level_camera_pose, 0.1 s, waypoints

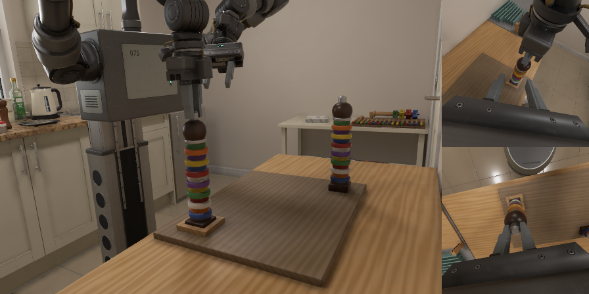R -67 82 724, 0 100 0, 50 0 87, 21. L -11 21 823, -16 70 -70, -97 0 23, 44. Camera 379, -1 22 97, 100 5 0
R483521431500600500550500587021 L497505456484570430403500523044

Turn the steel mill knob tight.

R483521431500600500551500586031 L497505456483570430403500523044
